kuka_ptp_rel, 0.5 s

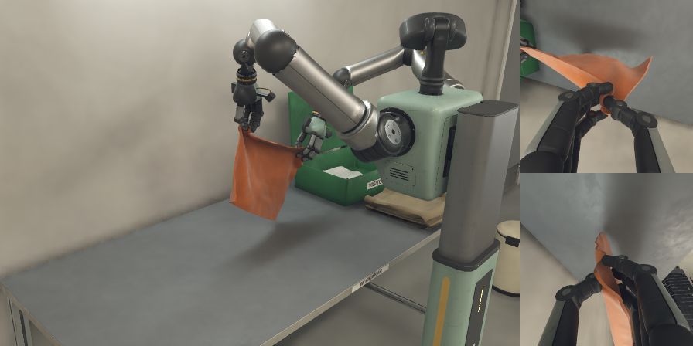R joints 122 34 -124 111 -35 21 -1, 527 -29 250, 7 49 -87, -100 9 -3, 0, tips 0 -4 143, 23 2 143, 0 14 148, -23 2 144. L joints 152 46 -130 106 -75 40 63, 509 267 415, 13 -16 -98, -12 98 -17, 0, tips 0 4 142, 23 0 143, 0 -14 148, -23 -2 144. Torso joints 746. Base. Camera -589 1351 814, 65 -68 -34, -72 -70 2

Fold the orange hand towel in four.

R: PTP_REL {A1 6.57, A2 -2.90, A3 1.06, A4 3.03, A5 -7.85, A6 4.25, A7 3.13}
L: PTP_REL {A1 -1.22, A2 4.32, A3 -2.17, A4 5.04, A5 2.25, A6 -1.62, A7 -1.63}
L: GRIP(0.0)
